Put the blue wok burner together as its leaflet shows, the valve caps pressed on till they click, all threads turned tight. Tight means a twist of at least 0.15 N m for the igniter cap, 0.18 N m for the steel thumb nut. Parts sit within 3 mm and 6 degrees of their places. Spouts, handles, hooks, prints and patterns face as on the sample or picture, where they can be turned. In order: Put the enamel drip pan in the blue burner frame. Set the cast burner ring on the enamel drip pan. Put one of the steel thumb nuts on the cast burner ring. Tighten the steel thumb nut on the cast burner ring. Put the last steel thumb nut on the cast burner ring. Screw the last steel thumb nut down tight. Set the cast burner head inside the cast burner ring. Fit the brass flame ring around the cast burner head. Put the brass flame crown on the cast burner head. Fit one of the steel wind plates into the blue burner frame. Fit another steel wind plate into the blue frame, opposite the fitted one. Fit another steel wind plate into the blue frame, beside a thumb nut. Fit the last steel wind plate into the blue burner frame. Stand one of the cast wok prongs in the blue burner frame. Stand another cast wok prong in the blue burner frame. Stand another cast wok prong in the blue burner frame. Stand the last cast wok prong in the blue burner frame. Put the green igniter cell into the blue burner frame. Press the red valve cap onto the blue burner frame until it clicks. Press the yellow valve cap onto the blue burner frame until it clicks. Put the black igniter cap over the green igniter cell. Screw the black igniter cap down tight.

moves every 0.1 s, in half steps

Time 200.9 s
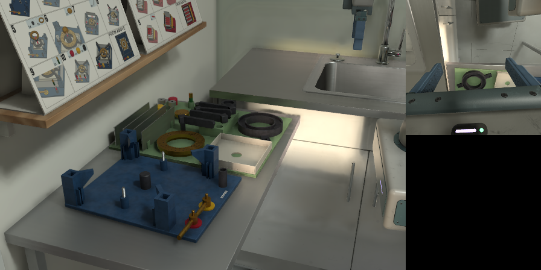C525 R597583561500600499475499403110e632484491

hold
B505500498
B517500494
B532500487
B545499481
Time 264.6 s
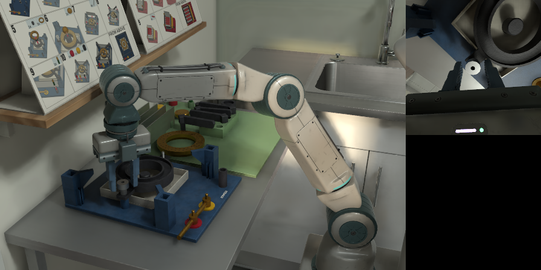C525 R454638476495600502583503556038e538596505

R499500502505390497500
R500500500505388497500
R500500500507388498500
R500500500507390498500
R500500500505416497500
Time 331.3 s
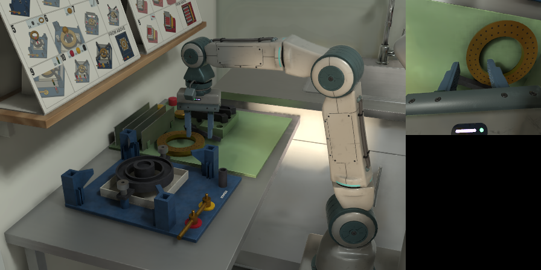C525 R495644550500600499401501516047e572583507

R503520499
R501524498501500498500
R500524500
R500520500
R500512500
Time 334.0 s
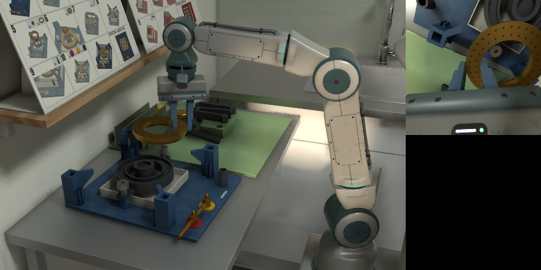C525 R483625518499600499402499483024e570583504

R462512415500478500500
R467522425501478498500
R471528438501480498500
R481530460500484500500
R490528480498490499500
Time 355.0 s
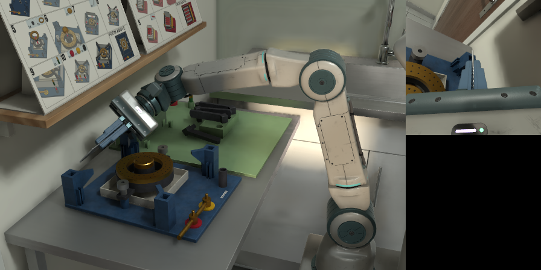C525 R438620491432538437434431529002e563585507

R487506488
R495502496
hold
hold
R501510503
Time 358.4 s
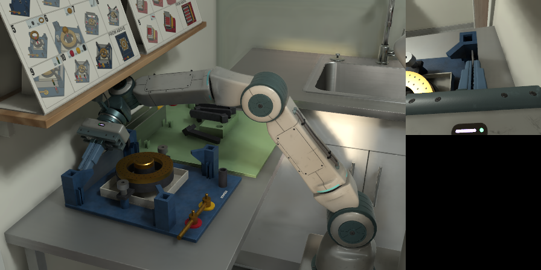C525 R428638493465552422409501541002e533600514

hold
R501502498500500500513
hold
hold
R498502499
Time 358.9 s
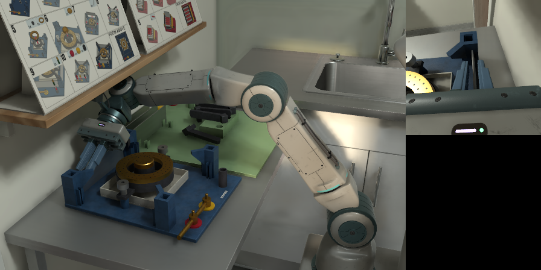C525 R428638493465552422409501541015e533600514

hold
hold
hold
R500480500
R500460500496500499500
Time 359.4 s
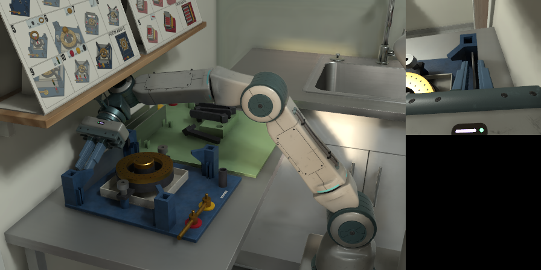C525 R428635493465552422409501541015e533600514

R503464511490504493500
R503484522482506484500
R504492533477508480500
R507492538476510478500
R512494548478512476500
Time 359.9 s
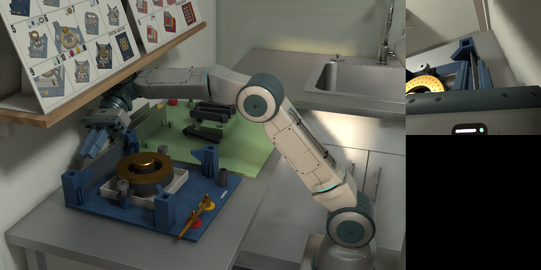C525 R430631501468544416414524545015e532602519

R517496558483514476500
R527498574488512477500
R537498587493510481500
R537496596493512489500
R532492596490514497500
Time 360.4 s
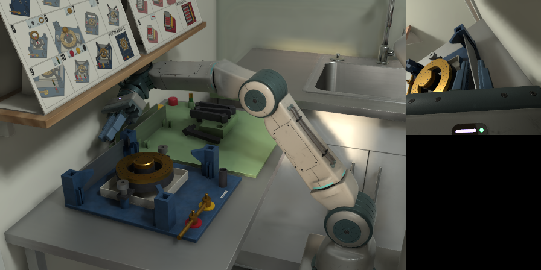C525 R437630523464541416425541552015e534603527

R532492596491510501500
R533494594493504502500
R538504585503492505500
R542514572512484510500
R536516553518482516500
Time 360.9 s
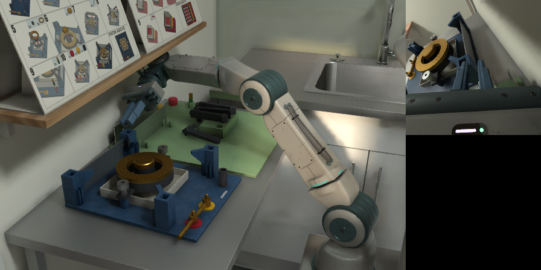C525 R447631546465540415421536549015e536606539

R526512536519484521500
R517508524520484523500
R514506523522486524500
R510506520521488521500
R507506517517488518500
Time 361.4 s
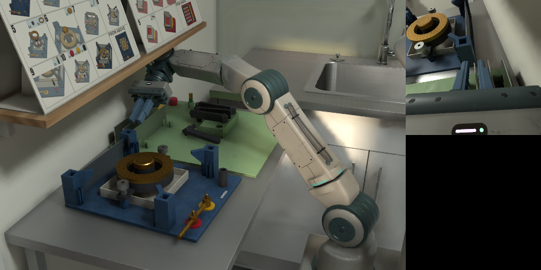C525 R451633552467548419410509542015e537607541

R505504512515490513500
R504504508510494509500
hold
R499500502502500501500
hold
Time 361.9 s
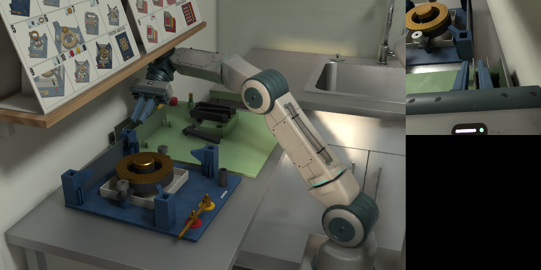C525 R452633554467551421408501539015e537607542

R500500500
R500502500
R500510500499500502500
R502520501e495500494
R502524501
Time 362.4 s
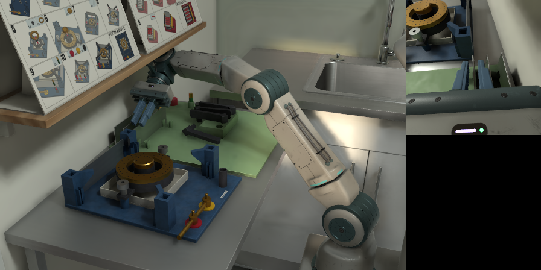C525 R452636554466551421408501539015e537607541

R500522500
R501518503
R500512500
R500506500
hold
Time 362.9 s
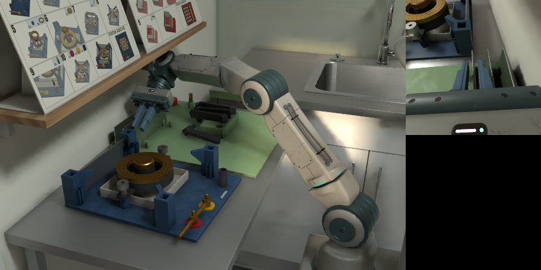C525 R452639554467551421408500539015e537607541

hold
hold
R500504500497500501485
hold
hold
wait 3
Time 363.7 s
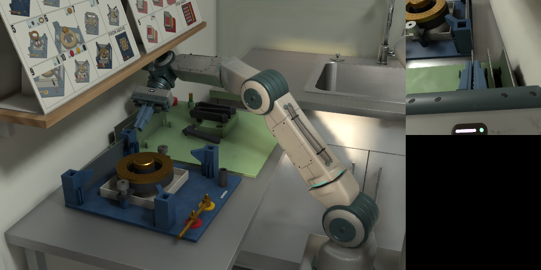C525 R452640554466552421408500539002e537607540

R498492499
R500480500
R502464501
R504458499503500503500
R517472493507502513500
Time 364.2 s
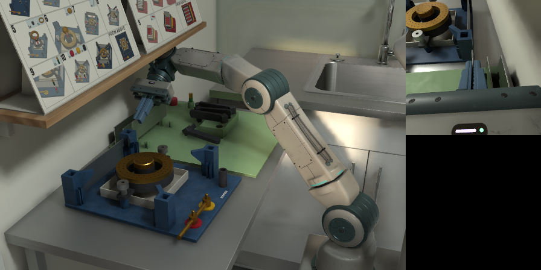C525 R453633554465551421408498539002e537607541

R531486487510504522500
R541492482512504527500
R545494478516506530500
R550486468516506530500
R551478453516506528500
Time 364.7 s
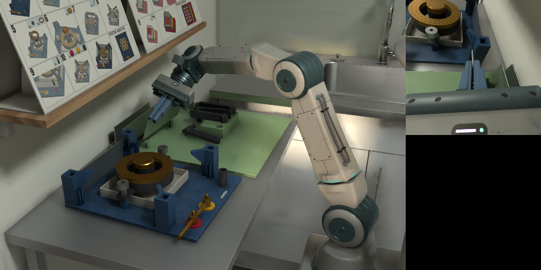C525 R464630547448548429415469542002e555592528

R545470432512504523500
R535466417508502515500
R525466407503500505500
R518466403497498497500
R517468400492498491500
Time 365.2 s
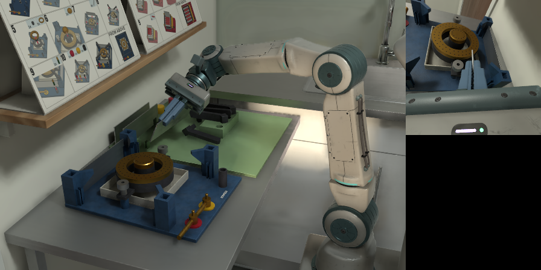C525 R472621524443545431418462543002e574583512

R517470400492498487500
R516474398492496485500
R517478399493496483500
R517484399491496481500
R520488397492498479500
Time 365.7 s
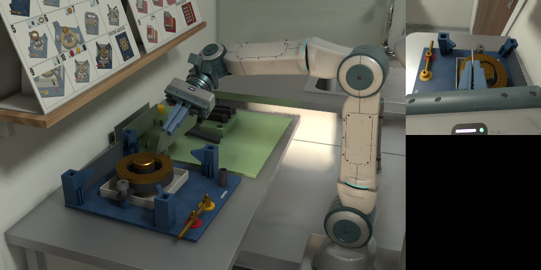C525 R477616496453548426412479543002e585582503

R522494398493498477500
R523496400494496479500
R520502410493496481500
R518506422495498484500
R514510442496498486500
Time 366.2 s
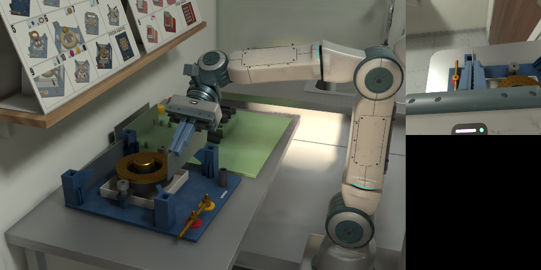C525 R483616471464552422409498541002e591581500

R508512463497498491500
R504508482
R502502494
hold
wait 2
R499506502
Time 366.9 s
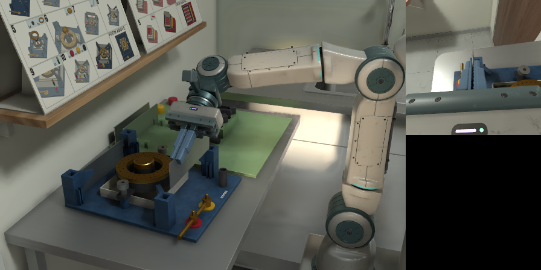C525 R484618468466552422409501540002e591581499

R499512502500502500500
R501516503
R501516503
R499520502501500498500
R500522500
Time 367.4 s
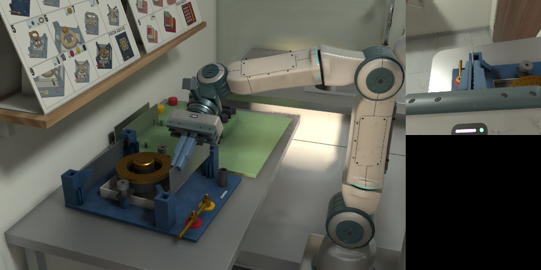C525 R483623468465552422409501541002e591581499

R500524500
R500526500
R500524500
R502522501
R502526501
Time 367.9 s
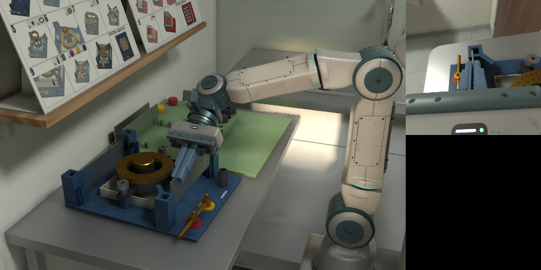C525 R484629468465552422409501541002e590581500

R500532500
R500536500
R500534500
R500526500
R500516500
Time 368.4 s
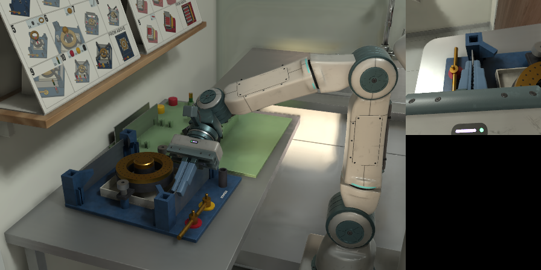C525 R483638468465552422409501541002e588581500

hold
hold
R500502500497500501513
hold
hold
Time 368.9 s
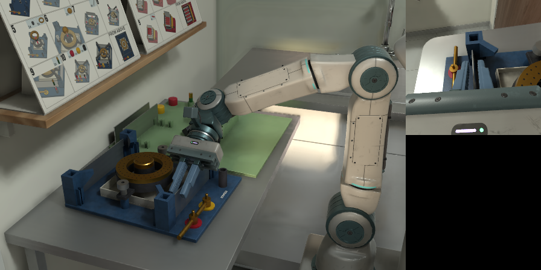C525 R484638468465552422409501541015e588581500

hold
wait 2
R500478500
R500460500500498500500
R503464505507492498500
R504482514517484493500
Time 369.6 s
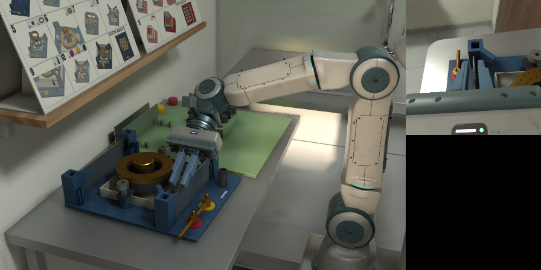C525 R484632469469556423407501538015e588581500

R505492518524478491500
R505494518526476491500
R504496520526476491500
R505496523528476492500
R505496523527476494500
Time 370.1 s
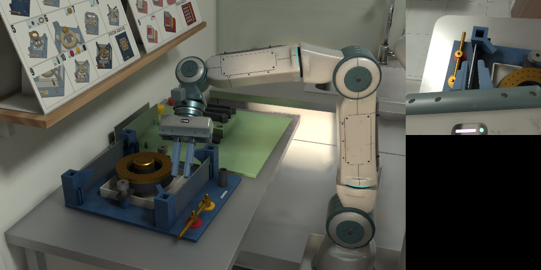C525 R485630475490575435401501516015e580582502

R505496525527474494500
R504498527527474494500
R502498526528476496500
R504498527528476498500
R504498528528474496500
